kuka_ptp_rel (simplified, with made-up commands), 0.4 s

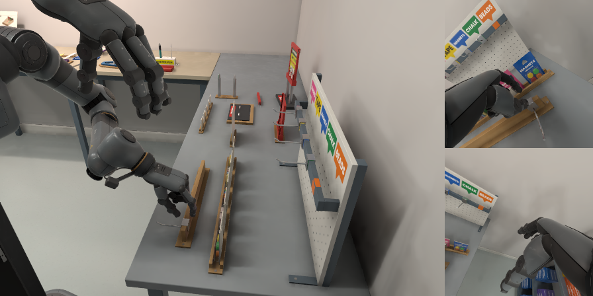R joints 96 42 -48 88 -112 102 -121, 540 22 486, 0 0 -100, 100 0 0, 96, tips 17 -13 122, 29 106 123, 6 107 125, -18 107 121. L joints -2 47 -39 126 -11 -74 74, 483 222 82, 17 5 -98, -94 -29 -17, 0, tips 27 -44 122, 27 -84 125, 6 -35 77, -12 -33 68. Torso joints 752. Base. Camera 809 -277 638, -32 78 -53, 92 39 1

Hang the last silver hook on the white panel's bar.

L: PTP_REL {A1 -0.38, A2 -0.43, A3 -0.50, A4 -1.34, A5 -0.99, A6 1.25, A7 0.53}
